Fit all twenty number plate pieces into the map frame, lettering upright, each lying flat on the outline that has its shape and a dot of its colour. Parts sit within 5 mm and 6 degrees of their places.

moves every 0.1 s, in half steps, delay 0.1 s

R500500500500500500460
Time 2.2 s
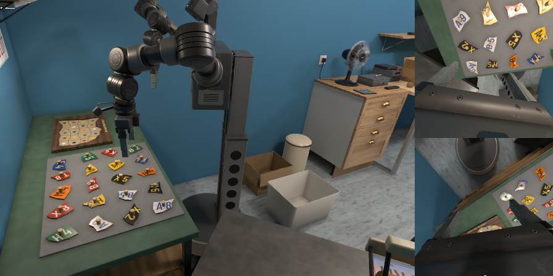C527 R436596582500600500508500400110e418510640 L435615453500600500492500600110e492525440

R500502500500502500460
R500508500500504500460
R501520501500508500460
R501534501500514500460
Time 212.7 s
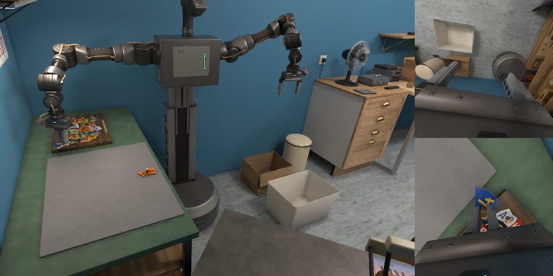C527 R329660537499600500402499521015e324567592 L622615627500600500407500464110e618525685

R482500569500568500500
R482500567501570501500
R482500567500570500500
R482500567501570499500e488498564
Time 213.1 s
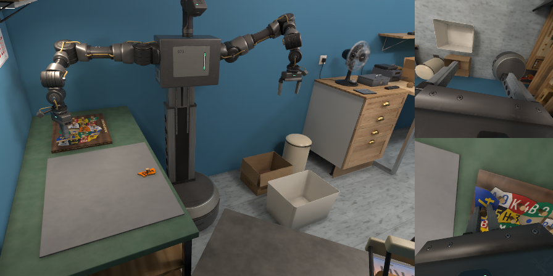C527 R326660550500600500423500564015e320565605 L622615627500600500407500464110e618525684

R481500568500568500500
R482498567500568500500
R482498569500568500500
R482498567500568500500e499500564
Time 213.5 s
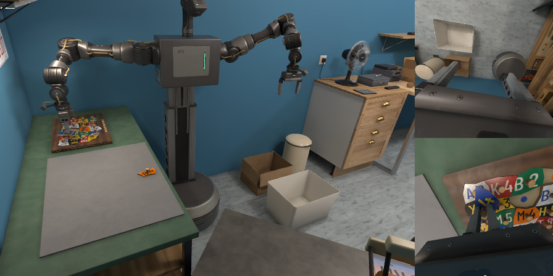C527 R322660566500600500468500595015e318563622 L622615627500600500407500464110e618525684

R482500567501568499500e499502566
R484500565501568499500e501502568
R484500565500566500500e505502566
R485502558500558500500e506504559
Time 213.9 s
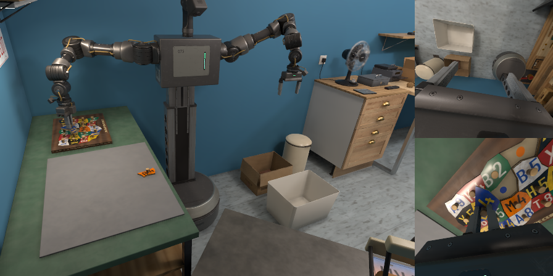C527 R319659577500600500509500600015e318564632 L622615627500600500407500464110e618525684

R486504551500552500500e506506554
R489514540500542500500
R492522531501530501500
R495530517501520501500
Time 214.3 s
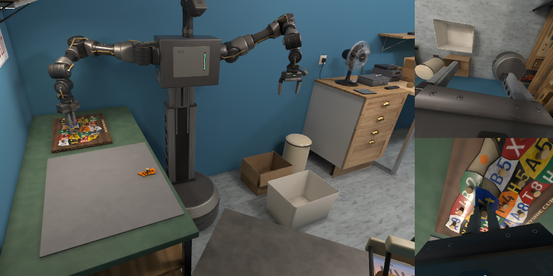C527 R316661589500600500547500588015e320566643 L622615627500600500407500464110e618525685

R497534509500512500500
R499530504
R499522501
R500510500
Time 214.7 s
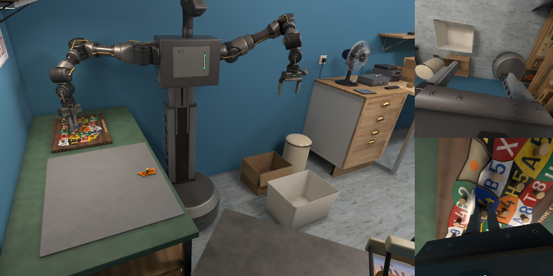C527 R315668591500600500553500584015e320568643 L622615627500600500407500464110e618525685

hold
hold
R500502500
R501504499
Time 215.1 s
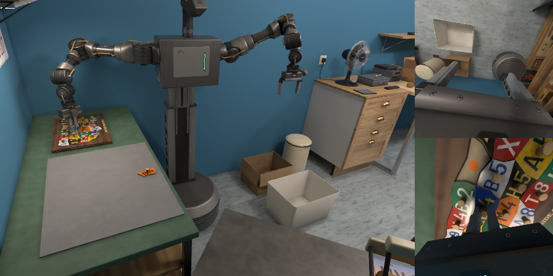C527 R315669591500600500553500585015e320569643 L622615627500600500407500464110e618525685

R501508499
R500510500
R500512500
R500510500
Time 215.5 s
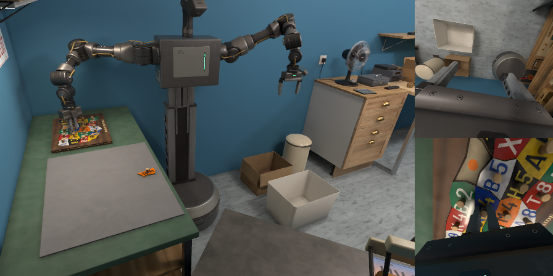C527 R315670590500600500553500585015e320569642 L622615627500600500407500464110e618525685

hold
hold
R500500500500500500515
hold
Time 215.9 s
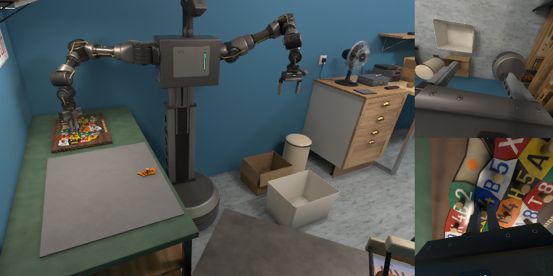C527 R316671590500600500553500585015e320570642 L622615627500600500407500464110e618525685

hold
hold
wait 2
R500492500
R500482500
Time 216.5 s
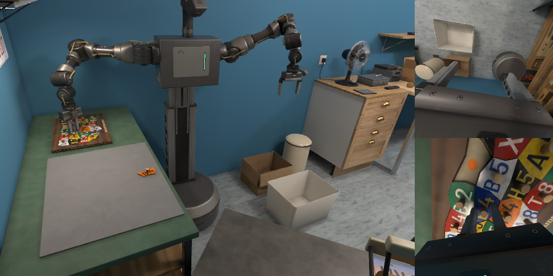C527 R316671590500600500553500585030e320570642 L622615627500600500407500464110e618525685

R506470497e500492506
R511466494
R522468483
R536478474
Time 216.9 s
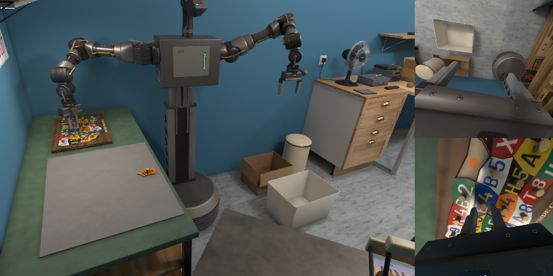C527 R318665589500600500553500585030e320567643 L622615627500600500407500464110e618525684

R556486457
R572492447
R587498434e492490411 Le500498500
R598500428e497492394
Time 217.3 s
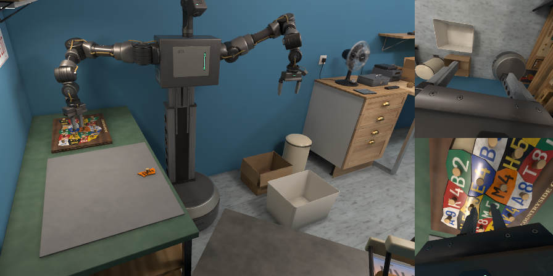C527 R329663580500600500553500585030e319567636 L622615627500600500407500464110e618525685

R605500424e502506384
R608500424e510516378
R608500421e518512370
R608500421e531512365
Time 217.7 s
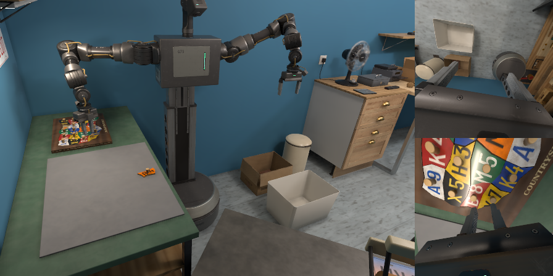C527 R353663563500600500553500585030e320568606 L622615627500600500407500464110e618525684

R608500421
R609500420
R609500422
R611498421
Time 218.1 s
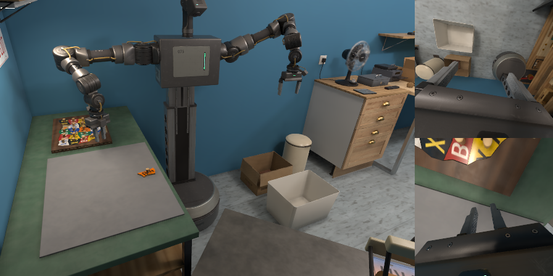C527 R371663548500600500553500585030e326569585 L622615627500600500407500464110e618525684

R611498421e582498379
R608500421e591494387
R607498420e595496400
R608500421
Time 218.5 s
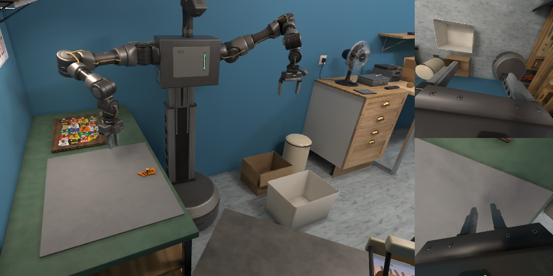C527 R393663532500600500553500585030e342570561 L622615627500600500407500464110e618525685

R611500421
R607500422
R607500422
R602502427
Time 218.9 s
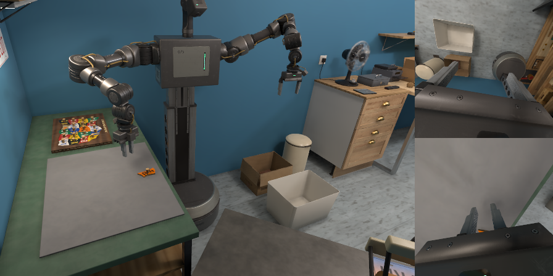C527 R418663514500600500553500585030e369571540 L622615627500600500407500464110e618525684

R594504433
R584506440e599498465
R566508453e585490474
R548510463e565500482
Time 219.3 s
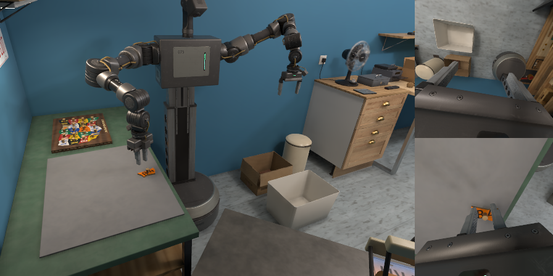C527 R435664502500600500553500585030e389571533 L622615626500600500407500464110e618525685

R528510477e540504491
R514508489e521504496
R506504494e507504499
R501502499
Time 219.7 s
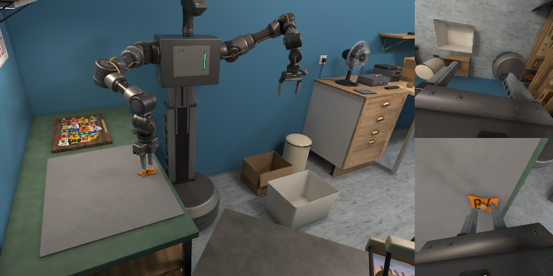C527 R439665498500600500553500585030e395572531 L622615627500600500407500464110e619524684

hold
hold
hold
R499512499
R499526496
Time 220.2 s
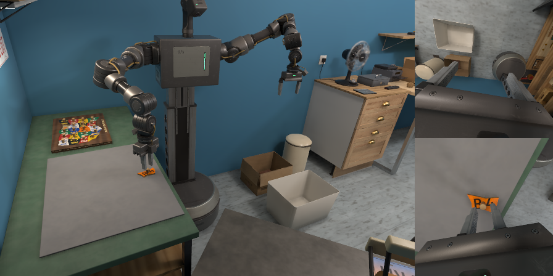C527 R439666498500600500553500585030e395572531 L622615627500600500407500464110e618525685

R499534499
R499530499500500500480
R500520500
hold
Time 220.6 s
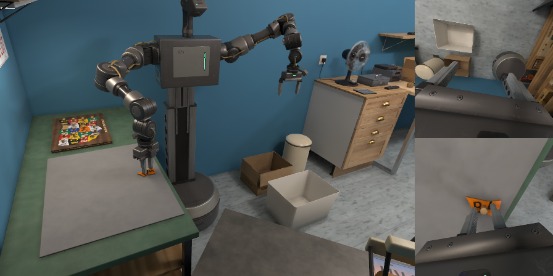C527 R439671498500600500553500585026e396576531 L622615627500600500407500464110e618525685

R500504500
hold
R500504500500500500495
hold
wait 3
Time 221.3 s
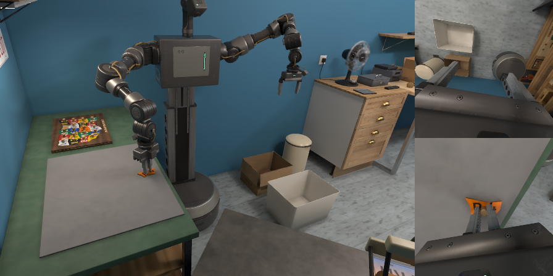C527 R439672498500600500553500585015e396576531 L622615627500600500407500464110e618525685

hold
R500488500
R499472501
R494452503500498500500
R489446509
R476452519500494500500e466464503
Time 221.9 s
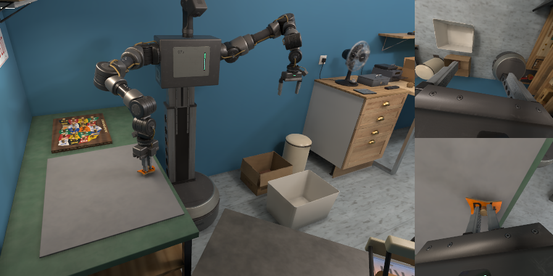C527 R439667498500600500553500585015e394574531 L622615626500600500407500464110e618525685

R462464527500492500500e452462509
R440478542500486500500e432464518 Le500498500
R421490555503482500500e413478526
R406496567503478500500e399486538
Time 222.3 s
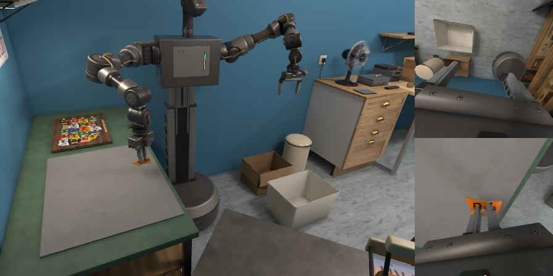C527 R432660503500600499548501588015e385566534 L622616627500600500407500464110e618525685

R395500576503476500500
R389498579500474500500
R386500582500474500500
R386500582500474500500
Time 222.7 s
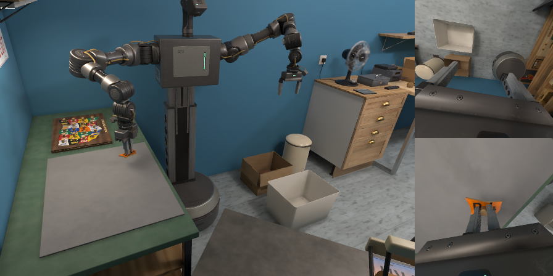C527 R411659518500600500532500595015e363565544 L622615627500600500407500464110e618525684

R385500583501474501500
R385500583501474501500
R385500583500472500500
R385500583501472499500
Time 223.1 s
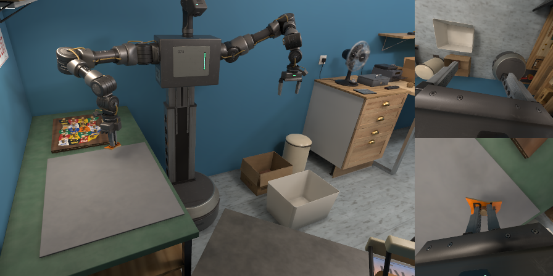C527 R386659537500600500512500599015e336567569 L622615627500600500407500464110e618525684

R386500582501474501500
R386500582501474501500
R388500583500474500500
R388500583500474500500e458486640
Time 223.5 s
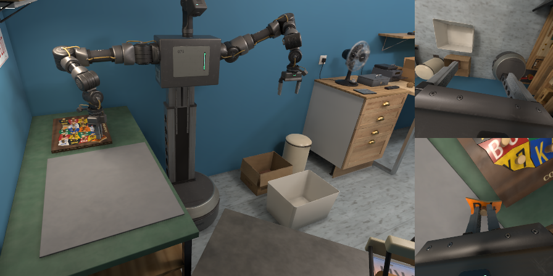C527 R365659552500600500495500600015e324570590 L622615627500600500407500464110e618525684

R386500582500474500500e473452625 Le500498500
R385500580500472503500e486440612
R385498580499472501500e494452612
R385498580500472500500e500470609
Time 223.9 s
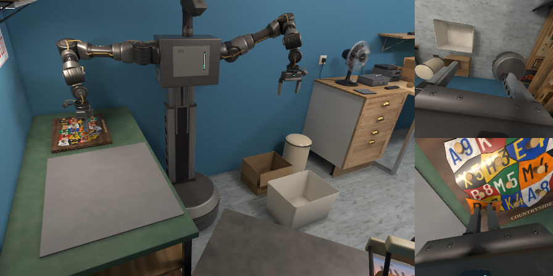C527 R342659569500600500477500597015e318563617 L621615627500600500407500464110e618525684

R385500583500474500500e505476600
R389502582500474500500e509480582
R391500578499474501500e511480569
R399502572499476501500e510484552
